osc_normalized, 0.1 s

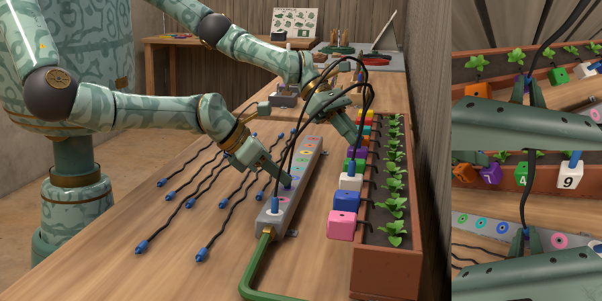R 556 -109 63, 69 31 -66, 42 -91 1, 12. L 684 29 120, 69 -31 -66, -41 -91 1, 12. Base. Camera 751 -1151 439, -28 92 -29, 96 29 0

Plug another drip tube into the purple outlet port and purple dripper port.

[0.000, 0.000, 0.000, 0.000, 0.000, 0.000, 0.48, 0.000, 0.000, -0.006, 0.000, 0.000, 0.000, 0.48, 0.000, 0.000, 0.000]
